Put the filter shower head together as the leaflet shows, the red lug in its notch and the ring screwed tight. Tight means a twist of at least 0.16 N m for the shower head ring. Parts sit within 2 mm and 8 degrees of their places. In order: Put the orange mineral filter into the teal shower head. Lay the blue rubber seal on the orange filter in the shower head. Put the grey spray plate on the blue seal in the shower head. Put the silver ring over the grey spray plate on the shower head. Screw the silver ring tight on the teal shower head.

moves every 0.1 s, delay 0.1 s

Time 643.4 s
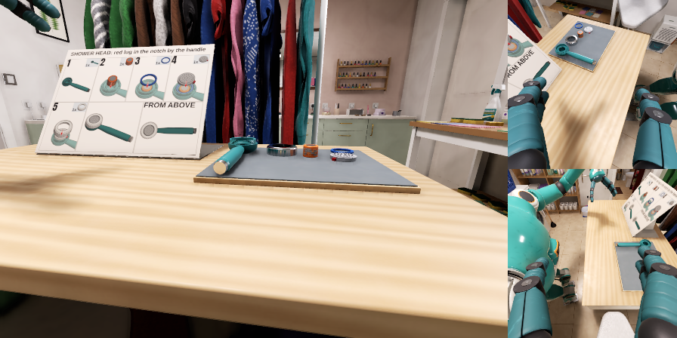C516 R556444285415552512512497599126t500425646i512574647m488574647e638475252 L434471319572565524526506404126t500575645i512426647m488426647e371480250 E489516

hold
B501501503
B502505512
B504510524
B506515536
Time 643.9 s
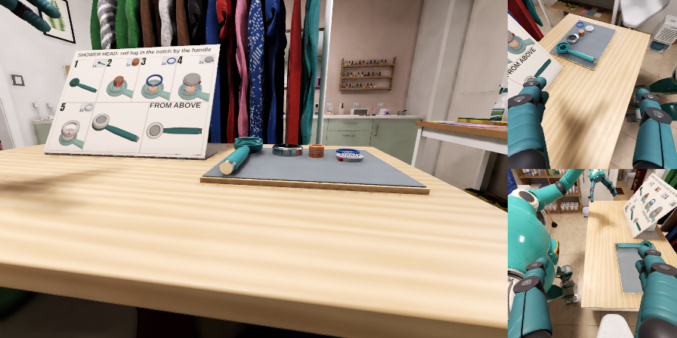C516 R555445285415552511511497599126t500425646i512574647m488574647e638475252 L432471318572565524527507404126t500575645i512426647m488426647e371480250 E489516

B507519547
B509522556
B510525563
B510528569
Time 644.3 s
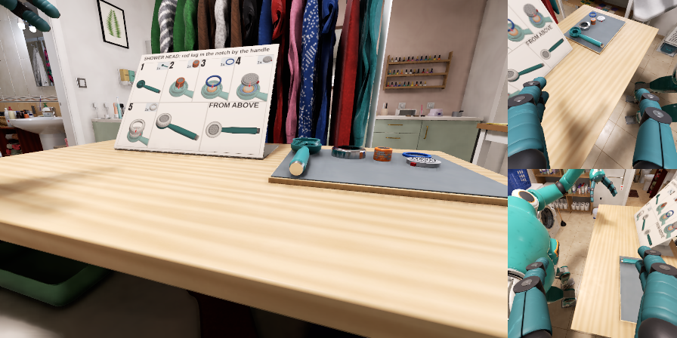C516 R553444286415552509508497600126t500425646i512574647m488574647e639475253 L429471316571565526529507405126t500575645i512426647m488426647e371480249 E489516

B511530573
B511530575
B511530575
B511530573
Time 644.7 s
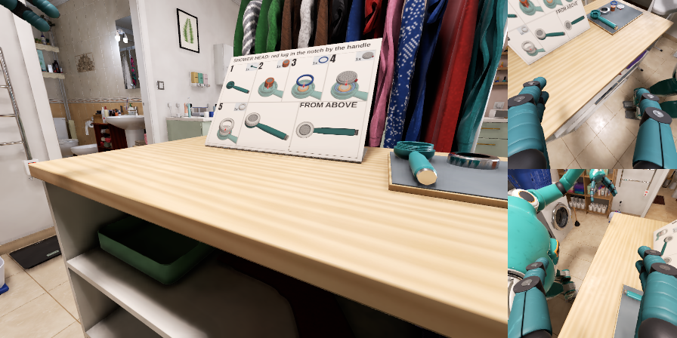C516 R554447283415552508507497600126t500425646i512574647m488574647e640477249 L430474312571565527530506405126t500575645i512426647m488426647e373482244 E489516

B510528569
B509525563
B508522555
B507519547
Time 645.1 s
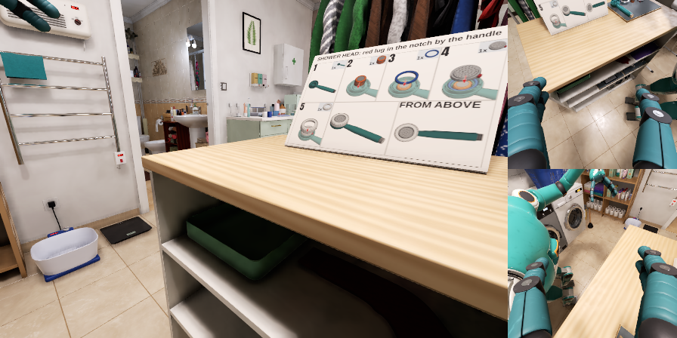C515 R554444285415552509509497600126t500425646i512574647m488574647e639475251 L430471316572565526528507404126t500575645i512426647m488426647e372480248 E489516

B506515537
B505510525
B502505513
hold
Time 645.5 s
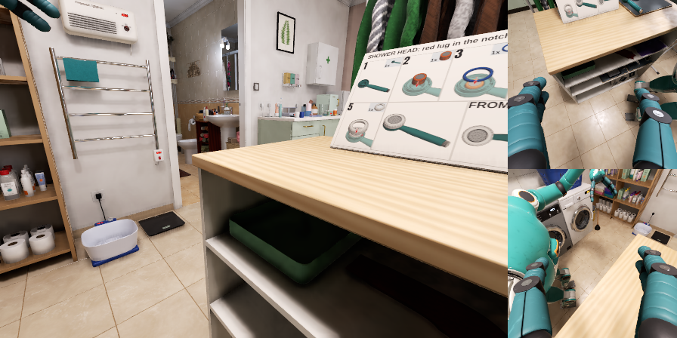C515 R555443285415552511511497599126t500425646i512574647m488574647e638474252 L432471318572565524526506404126t500575645i512426647m488426647e370479249 E489516

hold
hold
hold
hold
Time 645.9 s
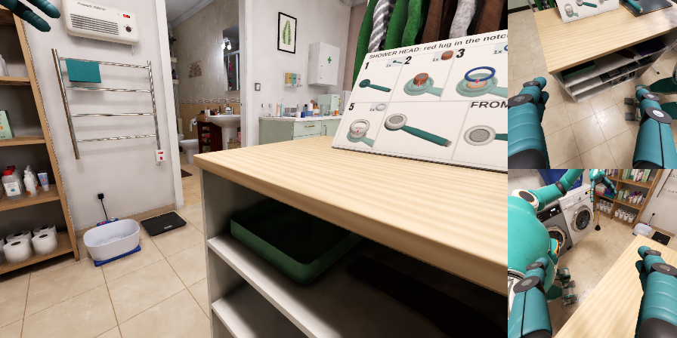C515 R556443284415552512512497599126t500425646i512574647m488574647e638474251 L434470318572565523526506404126t500575645i512426647m488426647e370479250 E489516

hold
hold
E491498
E467494
E435487
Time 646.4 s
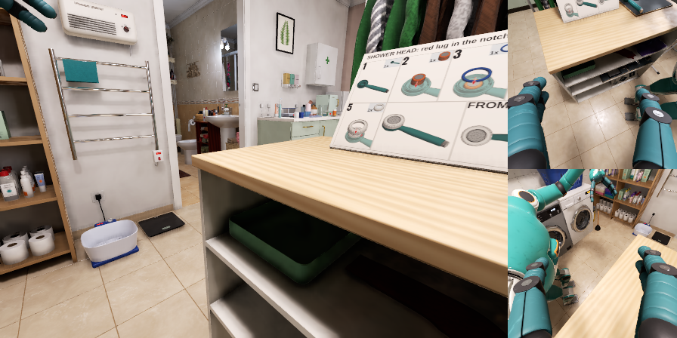C515 R556443284415552511511497599126t500425646i512574647m488574647e638474252 L433470318572565524526507404126t500575645i512426647m488426647e370479249 E488515

E407482
E395479
E403481
E431486
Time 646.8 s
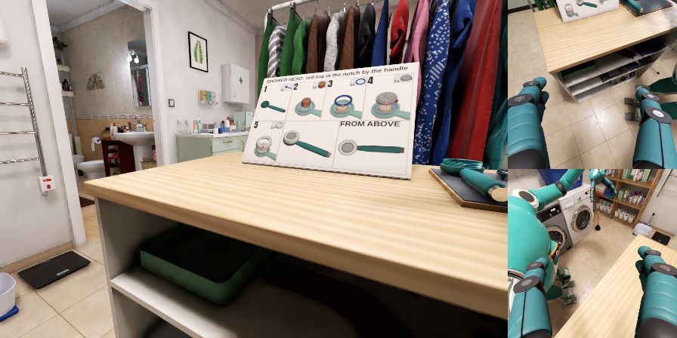C512 R533448301417552482477497597126t500425646i512574647m488574647e621479299 L406475291560565547557507418126t500575645i512426647m488426647e370484205 E465511

hold
hold
hold
hold
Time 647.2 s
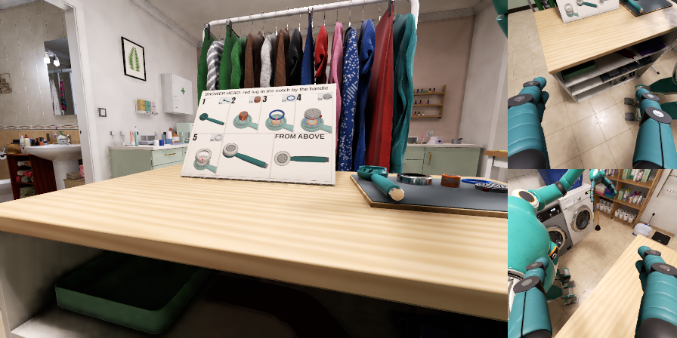C509 R516446306423552463455497589126t500425646i512574647m488574647e602476323 L395473266547565560575507434126t500575645i512426647m488426647e380481175 E455509

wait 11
Rt500501500i500499500m500499500
R504501502503501498500t500509500i500491500m500491500
R508502505506502495500t500512500i500488500m500488500
R511504508508502492500t500511500i500489500m500489500
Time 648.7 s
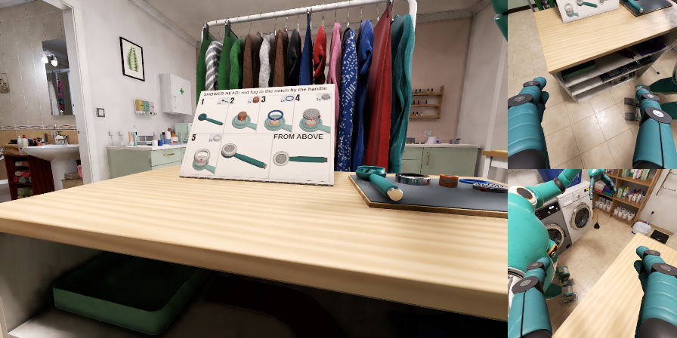C509 R516446306424555465455495589121t500430646i512568647m488568647e602476324 L394473266547565560575507434126t500575645i512426647m488426647e380481174 E455509

R514505510509503489500t500508499i500490499m500490499
R518507513511504487500t500507500i500489500m500489500
R522509516513505485500t500506500i500489500m500489500
R526510518512508482500t500506500i500488500m500488500
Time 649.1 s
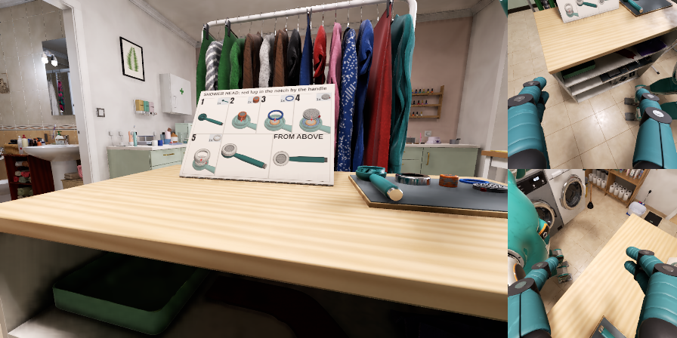C509 R524449312434572478459489590096t500441646i512555647m488555647e601471324 L394473266547565560575507434126t500575645i512426647m488426647e380481174 E455509

R527511519511511481500t500507500i500489497m500489497
R523510517507512485500t500508500i500489493m500489493e508489492
R518509513503513489500t500508500i500488487m500488487e515488485
R515508511502513491500t500508497i500488486m500488486e516487483
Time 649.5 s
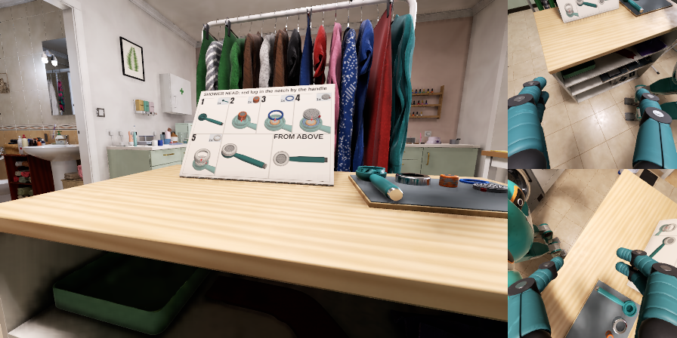C509 R535454320451587498471486595074t500449646i512540643m488540643e602466323 L394473266547565560575506434126t500575645i512426647m488426647e380481174 E455509

R516508512502514491500t500509494i500489490m500489490e519486479
R519510515503516490500t500509490i500497495m500497495e520486477
R521511516504517489500t500511488i500497499m500497499e519487477
R526514520506518489500t500511489i500498500m500498500e518490476
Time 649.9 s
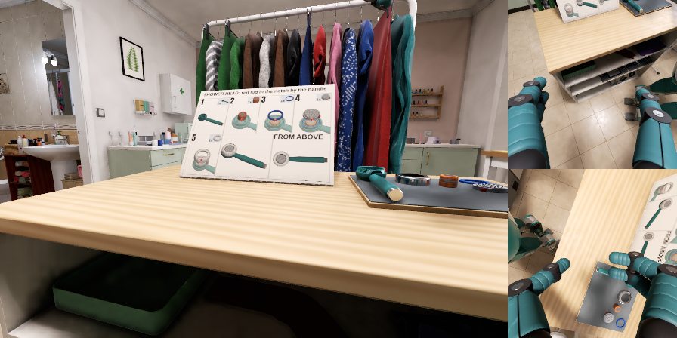C509 R544458326466593511491485598051t500461639i512529631m488529631e611461314 L394473266547565560575507434126t500575645i512426647m488426647e380481174 E455509

R531517524507520488500t500509493e518492474
R535519526509521488500t500504502i500496499m500496499e519493471
R536521527510520488500t500495504i500499500m500499500e517496473
R536522527511519489500t500499499e514502477
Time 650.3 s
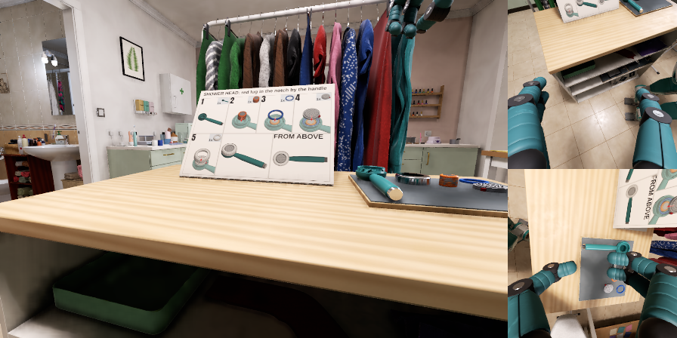C509 R559466337489595529517473595039t500470632i512526630m488526630e619457302 L394472266547565560575507434126t500575645i512426647m488426647e380481174 E455509

R536523527511518490500t500501496e512506480
R535524528511517492500e511507480
R535525528511515493500t500502499
R535527527509514495500t500502500
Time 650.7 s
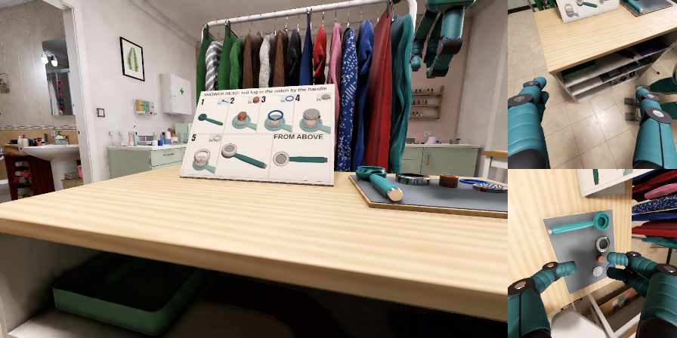C509 R577477351515588545537453580039t500470629i512526631m488526631e625459290 L394473266547565560575506434126t500575645i512426647m488426647e380481174 E455509

R534528527505514498500
R532529527499514504500
R530529526493516510500
R526528523489517513500
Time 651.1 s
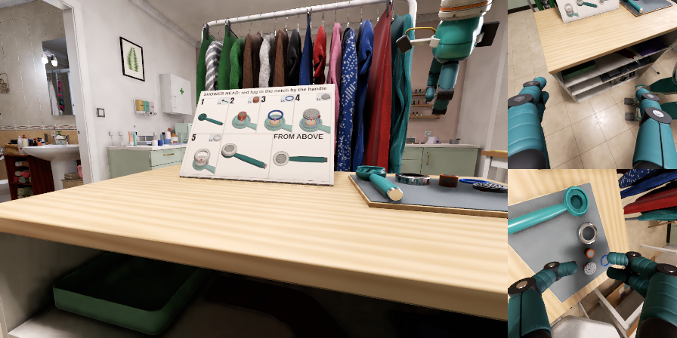C509 R591488361521588542553453571038t500472630i512526631m488526631e627462287 L394473266547565560575507434126t500575645i512426647m488426647e380481174 E455509

R523526521487516514500
R520525518486516513500
R516525516486515512500
R513525514488514509500
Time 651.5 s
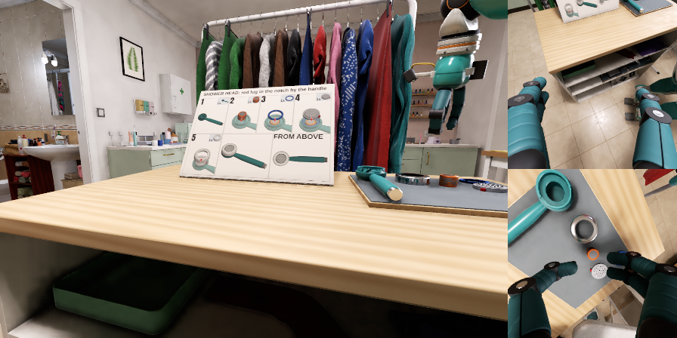C509 R600500369510598519577481561038t500472630i512526631m488526631e625462292 L394473266547565560575507434126t500575645i512426647m488426647e380481174 E455509

R512524512489512507500
R509523509492510505500
R506521507495507503500
R504515505497504502500
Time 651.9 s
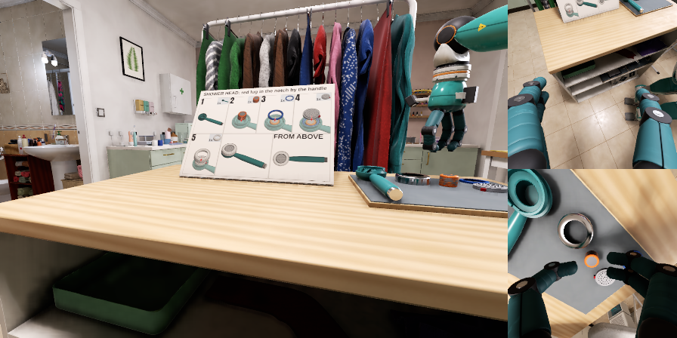C509 R605510373501600502588498548038t500472630i512526631m488526631e621462300 L394473266547565560575507434126t500575645i512426647m488426647e380481174 E455509

R502510503498502501500
R500506501
hold
hold
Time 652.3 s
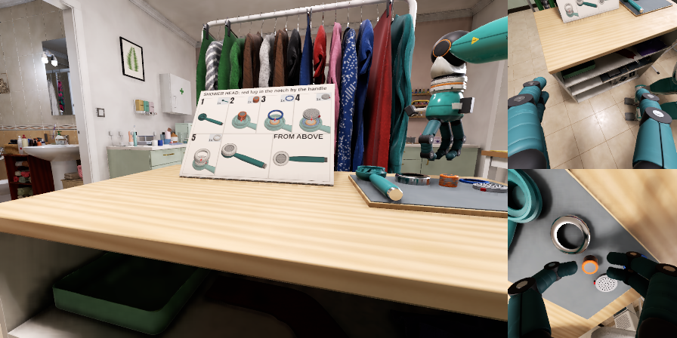C509 R605514374500600500589500546038t500472630i512526631m488526631e620463302 L394473266547565560575507434126t500575645i512426647m488426647e380481174 E455509

hold
hold
R503500492500502500500
R505500485500504500500
R505500485500504500500
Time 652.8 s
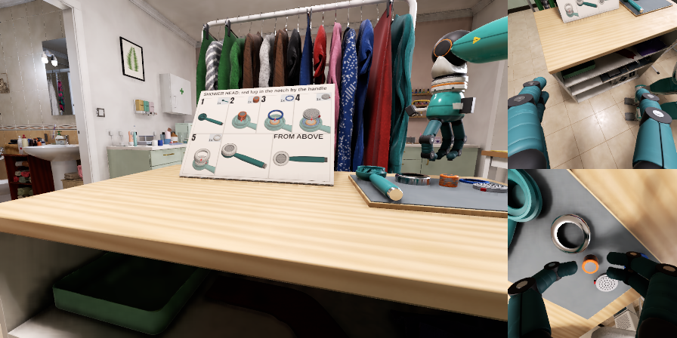C509 R606514373500600500590500545038t500472630i512526631m488526631e621463301 L394473266547565560575506434126t500575645i512426647m488426647e380481174 E455509

R504500488500503500500
R502501493500502500500
hold
R500500500
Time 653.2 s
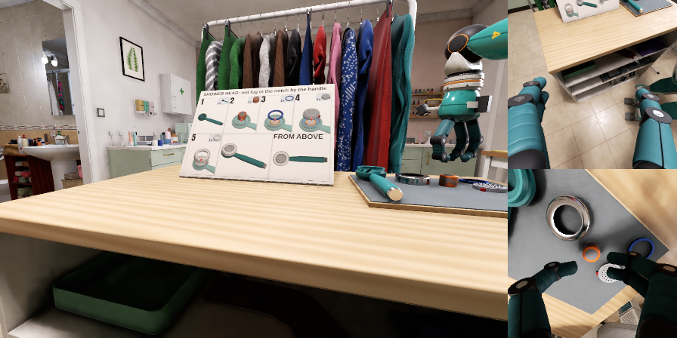C509 R608515368500600500592500540038t500472630i512526631m488526631e623465296 L394473266547565560575507434126t500575645i512426647m488426647e380481174 E455509

hold
hold
R500507500
R499514500
R499517500
